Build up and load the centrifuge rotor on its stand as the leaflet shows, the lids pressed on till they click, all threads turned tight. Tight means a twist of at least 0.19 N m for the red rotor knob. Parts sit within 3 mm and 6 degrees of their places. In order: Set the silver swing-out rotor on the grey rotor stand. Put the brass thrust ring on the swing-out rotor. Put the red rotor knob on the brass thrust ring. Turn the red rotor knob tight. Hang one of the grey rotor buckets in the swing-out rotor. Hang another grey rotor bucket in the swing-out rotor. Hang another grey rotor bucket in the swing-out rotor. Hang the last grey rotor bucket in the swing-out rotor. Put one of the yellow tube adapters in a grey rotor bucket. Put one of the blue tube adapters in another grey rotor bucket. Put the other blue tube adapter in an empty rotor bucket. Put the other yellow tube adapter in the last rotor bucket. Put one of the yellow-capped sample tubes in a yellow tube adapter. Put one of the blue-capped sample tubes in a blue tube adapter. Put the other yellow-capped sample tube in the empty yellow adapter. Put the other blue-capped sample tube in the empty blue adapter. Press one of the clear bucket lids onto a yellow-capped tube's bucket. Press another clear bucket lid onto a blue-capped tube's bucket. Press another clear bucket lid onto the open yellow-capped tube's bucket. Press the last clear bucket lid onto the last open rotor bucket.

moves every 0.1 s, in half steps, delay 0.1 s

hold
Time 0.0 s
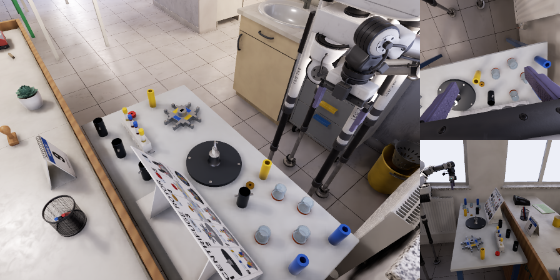C548 R591618377500600500560500420110e674586399

Re499510493
Re497524480
Re497524480
hold
hold
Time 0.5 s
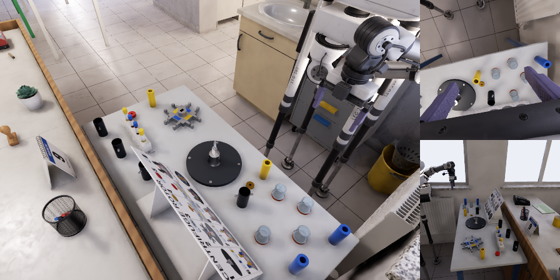C548 R591618377500600500560500420110e673590396

hold
B501498501
B504493503
B507486506
B510480509
B513475512
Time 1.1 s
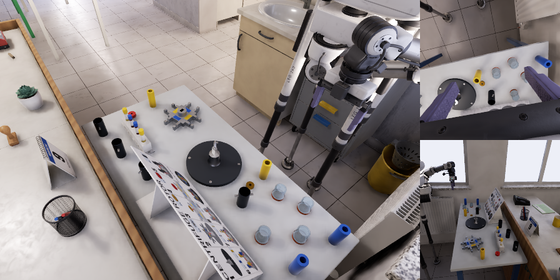C548 R589618378500600500561500420110e671590397

B516470514
B518466515
B519463516
B521461518
B522460519
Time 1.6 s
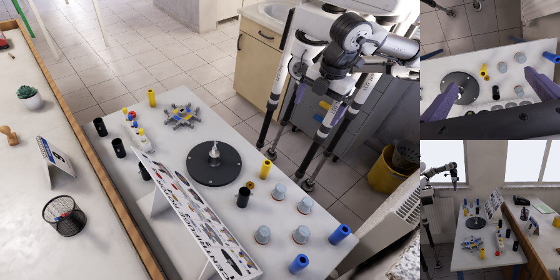C548 R579618382500600500564500423110e659590406

B522460519
B521460518
B520462517
B519464516
B517467515
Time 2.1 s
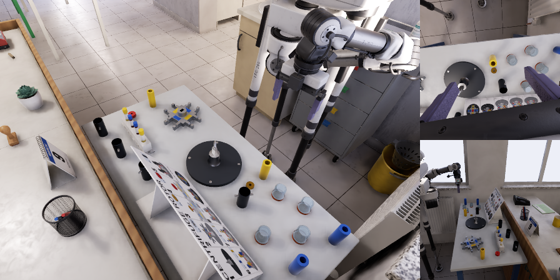C548 R562618387500600500570500429110e642590417

B515471514
B513476511
B510482508
B506488506
B503493504
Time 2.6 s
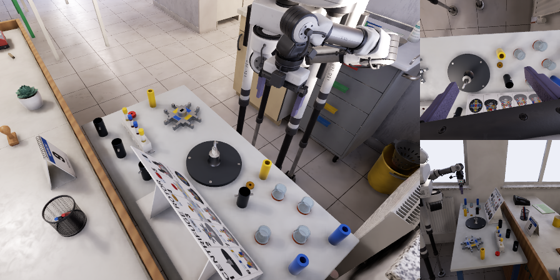C548 R552618390500600500573500432110e630590423

hold
hold
hold
R482500518500496500500
R461500536500490500493
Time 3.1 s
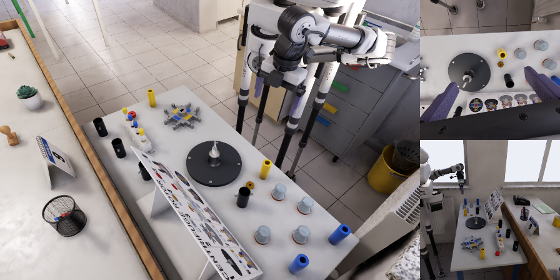C548 R551618390500600500574500432110e628590424

R441502553500484500500
R430504563500482500486e466472469
R425510567500480500500e457486449
R424516569502480501489e446498434
R424524569502480501500e439500430
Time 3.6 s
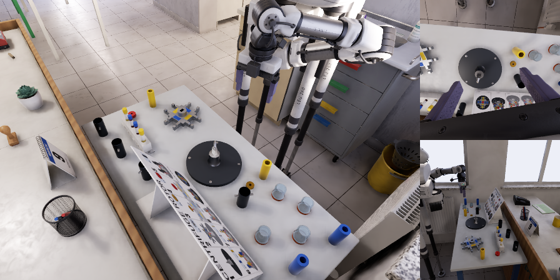C548 R537618403500600500582499442096e621583417

R425530567502480501493e428500429
R429538565502480501500e421500430
R432546562500480500493e416498437
R433552560499480502500e407506436
R436558559501480503493e396526431
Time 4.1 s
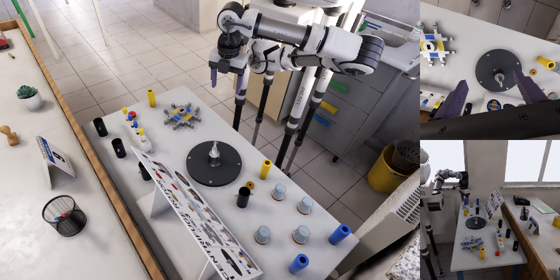C548 R515628422501600500592499461075e601582399

R439562554502478501500e390536434
R442568551502478501496e389530450
R445570550500480500500e391530458
R445570550499480502500e388528469
R443570550501480503500
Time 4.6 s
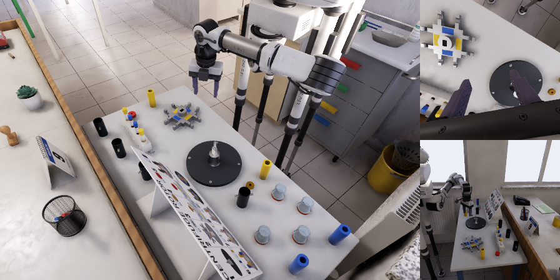C548 R498645437501600500598499480064e571589384

R445570550502480501500e394504497
R445570550500480500500e386532493
R443570550499480502500e386542500
R444572548499480502500
R447568547501480503500
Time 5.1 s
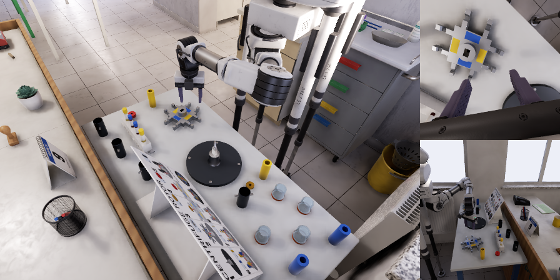C548 R483665451501600500600499498064e539595382

R458554539502484501500
R469538525500488500500
R483518511
hold
R500500500
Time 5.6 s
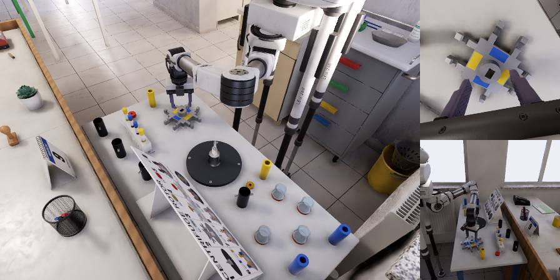C548 R473678459501600500599499511064e521600386

hold
R500502500
R501516498
R501530498
R501536498
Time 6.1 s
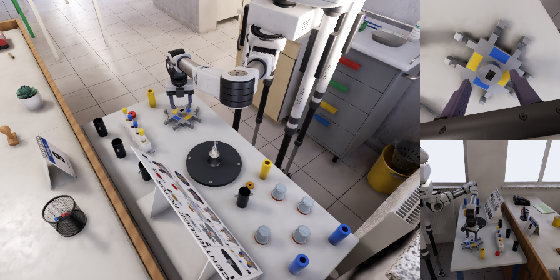C548 R473681459501600500599499511064e520601386

R501536498
R500530500
R500522500
hold
R500502500
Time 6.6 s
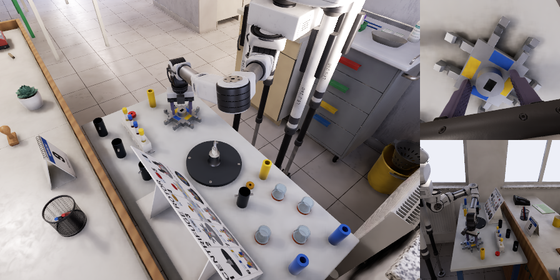C548 R473689459501600500599499511064e519605386

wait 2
R500500500502500501460
R500500500502500501460
R500500500500500500460
hold
R500500500500498500460
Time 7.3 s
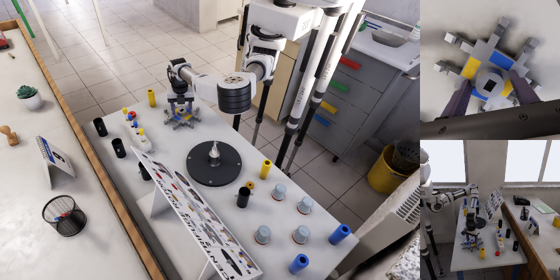C548 R473689459500600500599500511056e519605385

R500500500500498500460
R500500500500500500490
R500500500500500500490
R500484500500496500490
R500458500500490500500
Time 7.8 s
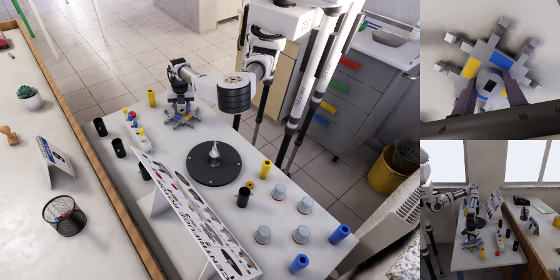C548 R473689459500600500599500512041e519605385

R501426498499480502500
R503398495499470502500
R505388489500464500500
R508390484500462500500e542456501
R515396472500462500500e551488488
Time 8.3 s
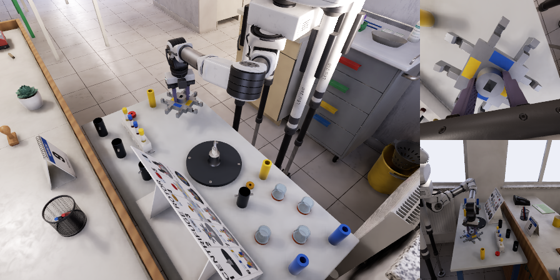C548 R474665457500600500593500536041e526594386

R524406454500462500500e567496483
R534430434500462500500
R545462417500462500500
R550486407500462500500
R552496403500462500500
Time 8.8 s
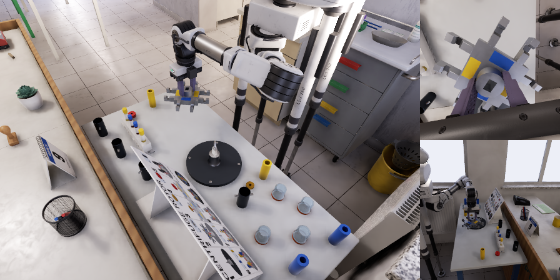C548 R482648443500600500577500564041e548591382

R552496403498462499500
R552496403498462499500
R550496402500462500500
R551498400500462500500e602502530
R552500403500462500500e590496535
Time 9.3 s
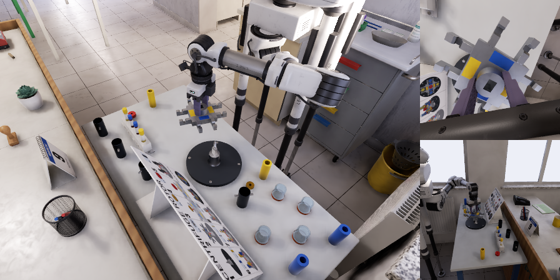C548 R498648414500600500546500589041e580596383

R551502405498462499500e576502532
R542510418498468499500e555510524
R528524445500474500500
R515522472500484500500
R505510489
